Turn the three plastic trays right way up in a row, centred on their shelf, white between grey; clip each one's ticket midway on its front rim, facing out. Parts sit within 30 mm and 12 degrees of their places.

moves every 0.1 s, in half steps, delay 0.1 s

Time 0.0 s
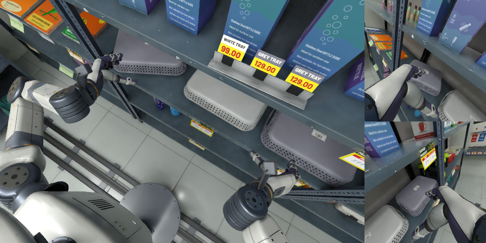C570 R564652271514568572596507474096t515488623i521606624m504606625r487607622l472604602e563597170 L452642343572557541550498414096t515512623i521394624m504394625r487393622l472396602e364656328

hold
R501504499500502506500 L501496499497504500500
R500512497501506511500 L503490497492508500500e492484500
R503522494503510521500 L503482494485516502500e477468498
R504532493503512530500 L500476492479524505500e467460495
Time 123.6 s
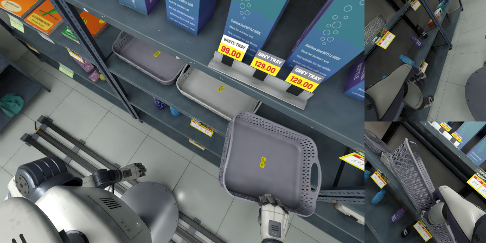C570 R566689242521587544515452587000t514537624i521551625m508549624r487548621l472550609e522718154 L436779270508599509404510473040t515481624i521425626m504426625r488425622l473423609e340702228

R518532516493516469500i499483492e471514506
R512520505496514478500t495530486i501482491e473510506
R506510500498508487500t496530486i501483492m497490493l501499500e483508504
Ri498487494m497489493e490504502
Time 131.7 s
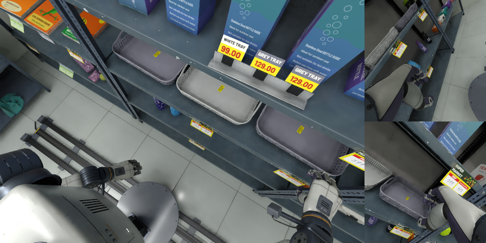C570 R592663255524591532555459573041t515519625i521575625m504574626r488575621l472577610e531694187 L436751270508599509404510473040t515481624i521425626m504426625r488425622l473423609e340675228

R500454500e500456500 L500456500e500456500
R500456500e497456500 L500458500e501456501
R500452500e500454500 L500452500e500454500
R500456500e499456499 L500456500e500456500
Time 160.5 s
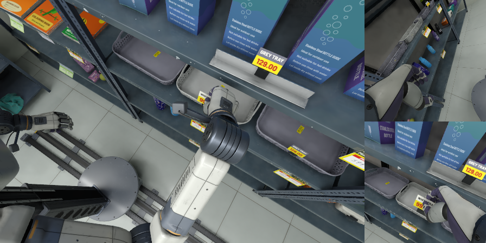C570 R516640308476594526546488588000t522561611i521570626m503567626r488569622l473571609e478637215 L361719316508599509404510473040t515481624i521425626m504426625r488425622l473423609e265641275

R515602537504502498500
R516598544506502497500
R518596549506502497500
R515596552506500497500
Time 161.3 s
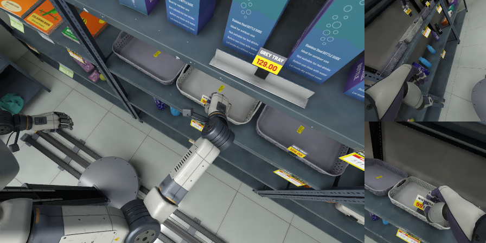C570 R522679327480593532547481586000t522561611i521570626m503567626r488569622l473571609e468650228 L361719316508599509404510473040t515481624i521425626m504426625r488425622l473423609e266641275

R506578538501504496500
R504556531501504496500
R501530517
R500510506
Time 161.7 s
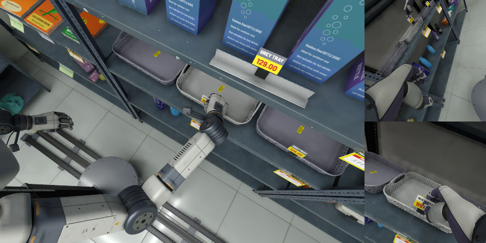C570 R523694334482593533548479585000t522561611i521570626m503567626r488569622l473571609e465653237 L361719316508599509404510473040t515481624i521425626m504426625r488425622l473423609e266641275

R501500499
hold
hold
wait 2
R500498503
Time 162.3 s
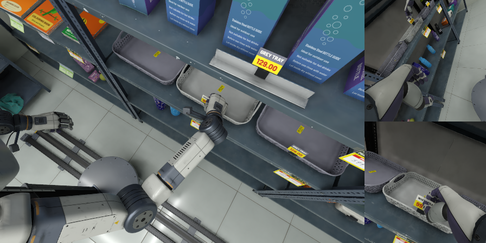C570 R523694334483593533549479585000t522561611i521570626m503567626r488569622l473571609e465653238 L361719316508599509404510473040t515481624i521425626m504426625r488425622l473423609e265641275

hold
hold
hold
R501506501
R500510503501498499500
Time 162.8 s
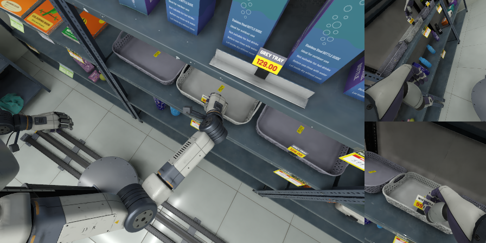C570 R524694335483593533549479585000t522561611i521570626m503567626r488569622l473571609e465653239 L361719316508599509404510473040t515481624i521425626m504426625r488425622l473423609e265641275

R499516504
R499520504
R502524504
R503524506
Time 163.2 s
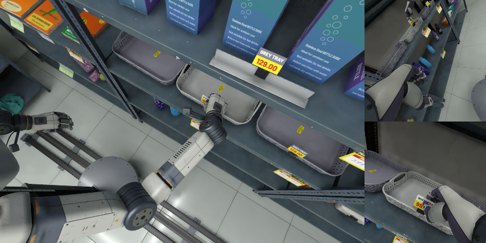C570 R524697335483593534548478585000t522561611i521570626m503567626r488569622l473571609e465653240 L361719316508599509404510473040t515481624i521425626m504426625r488425622l473423609e265641275

R504524504
R503522506
R502518504
R500514503
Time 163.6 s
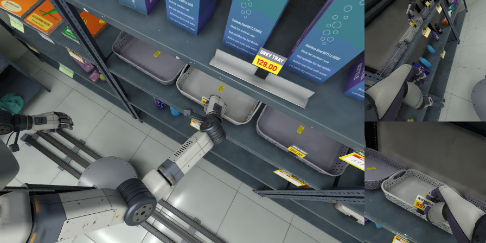C570 R524702336483593534548478585000t522561611i521570626m503567626r488569622l473571609e464653243 L361719316508599509404510473040t515481624i521425626m504426625r488425622l473423609e265641275

hold
hold
hold
hold
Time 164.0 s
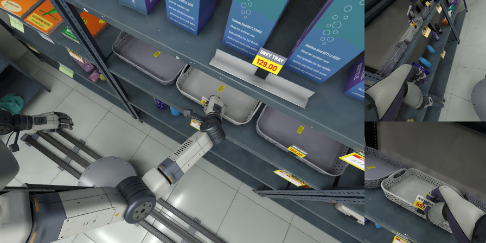C570 R524703337483593534548478585000t522561611i521570626m503567626r488569622l473571609e464653244 L361719316508599509404510473040t515481624i521425626m504426625r488425622l473423609e265641275

hold
R501502499
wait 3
Rt500505497i500495499m501500500
Rt499500500i500499500m500499500
Rt500498501i500502500m500502500r500502500l500502500
R500500500t500496501i500504500m499504500r500505500l500505500
R503484503t498480507i500510499m500509499r500511500l500511500
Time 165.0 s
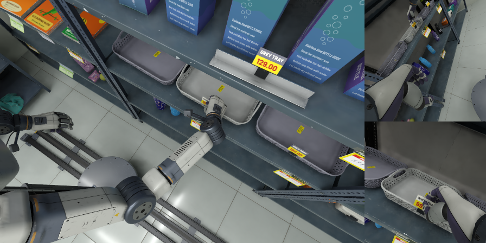C570 R524703336483593534548478585000t522559612i521572626m503568626r488570622l473572609e464653244 L361719316508599509404510473040t515481624i521425626m504426625r488425622l473423609e265641275

R504462504t495463511i500513499m500512499r500512500l500512500
R507434501500500503500t495465510i500506499m501508499r500506500l500506500
R509418490500498503500t496475506i500499500r500501500
R512410465t498487502l500498500
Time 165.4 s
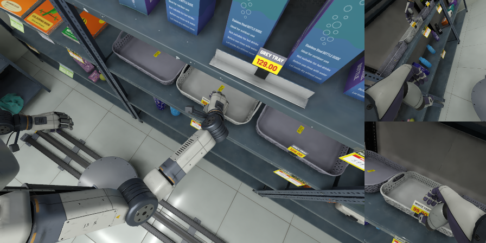C570 R526692336482592534548478585044t517522623i521582625m504580625r488581622l473583609e467651241 L361719316508599509404510473040t515481624i521425626m504426625r488425622l473423609e265641275

R514412443500498503500t499493501
R513416426500498503500
R512416424t499498500
R507418423501498501500
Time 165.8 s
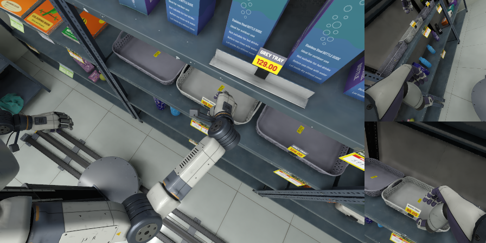C570 R528677325481592534547478586049t516515624i521579626m504580625r488580622l473582609e470649232 L361719316508599509404510473040t515481624i521425626m504426625r488425622l473423609e265641275

R506418425500498503500
R506416425499498504500t500499500
R506416427
R506412433497500503500
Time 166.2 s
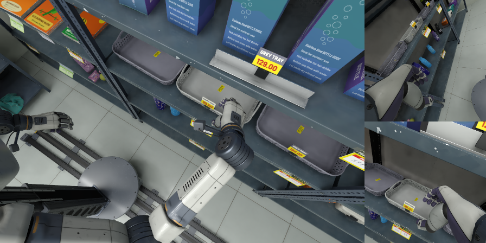C570 R529660310480592533547479586050t515515624i521579626m504580625r488580622l473582609e473644219 L361719316508599509404510473040t515481624i521425626m504426625r488425622l473423609e265641275

R508408440494500503500
R511402448
R516398458
R522396469499500499500
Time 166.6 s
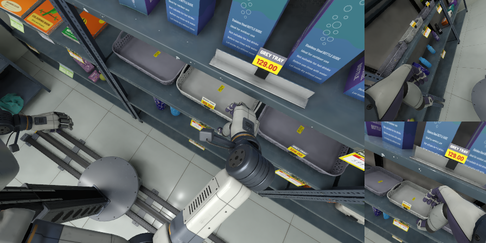C570 R531641298479593531547482586050t515514624i521579626m504580625r488580622l473582609e477636210 L361719316508599509404510473040t515481624i521425626m504426625r488425622l473423609e265641275

R529394480500500497500
R535394494503502497500
R540396506506502497500
R543400518507502495500
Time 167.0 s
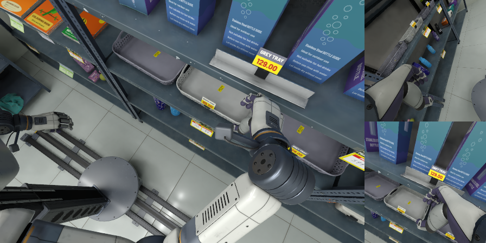C570 R537620295480593532547480586050t515514624i521579626m504580625r488580622l473582609e484626211 L361719316508599509404510473040t515481624i521425626m504426625r488425622l473423609e265641275

R545402527507504495500
R546406536505504494500
R543410539504504496500
R537422533504504496500
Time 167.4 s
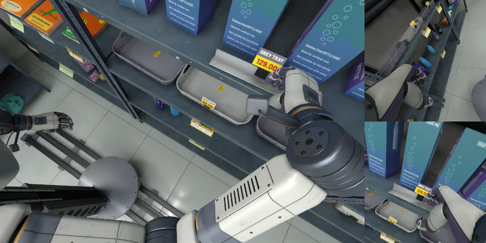C570 R546601300484592536548475584050t515514624i521579626m504580625r488580622l473582609e491614222 L361719316508599509404510473040t515481624i521425626m504426625r488425622l473423609e266641275

R527442524
R513468512
R506488503
hold
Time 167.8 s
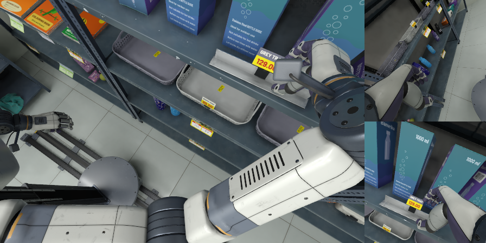C570 R550591305486592538549474583050t515514624i521579626m504580625r488580622l473582609e494605232 L361719316508599509404510473040t515481624i521425626m504426625r488425622l473423609e266641275

hold
hold
R501506517496500502500
R499514534490500505500
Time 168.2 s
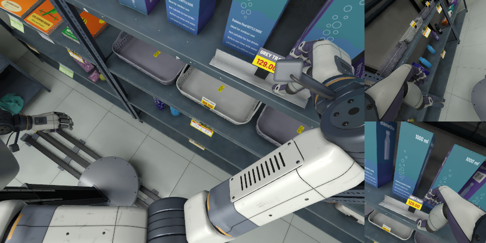C570 R551591304486592538549474583050t515514624i521579626m504580625r488580622l473582609e494605232 L361719316508599509404510473040t515481624i521425626m504426625r488425622l473423609e265641275

R499522558485500508500
R498528571482502511500
R498534565483500509500
R497536545488500505500
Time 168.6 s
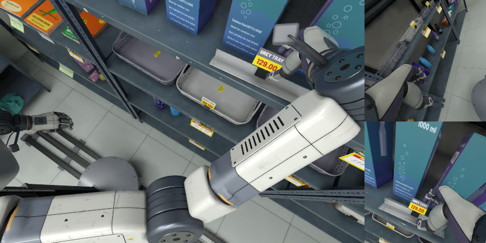C570 R550596316480594528551485585050t515514624i521579626m504580625r488580622l473582609e495601241 L361719316508599509404510473040t515481624i521425626m504426625r488425622l473423609e265641275

R497534516493500502500
R496532499
R498526490
R498520493
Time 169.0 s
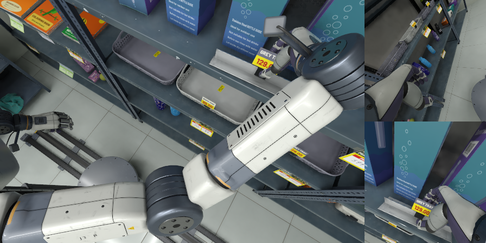C570 R550602319478595524551490586050t515514624i521579626m504580625r488580622l473582609e494602245 L361719316508599509404510473040t515481624i521425626m504426625r488425622l473423609e265641275

hold
hold
hold
hold
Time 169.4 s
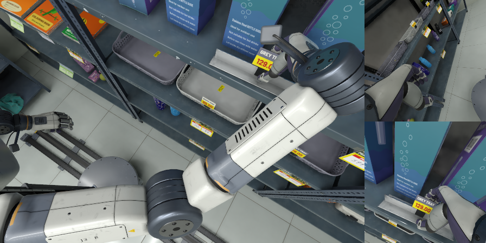C570 R549604318478595524551490586050t515514624i521579626m504580625r488580622l473582609e494604243 L361719316508599509404510473040t515481624i521425626m504426625r488425622l473423609e265641275

hold
hold
Rt501507500i500493500m500493500r500493500l499494500
Rt501512501i501494501m500494501r500492500l499492501
Rt502519499i501494501m500494501r500492500l500492500
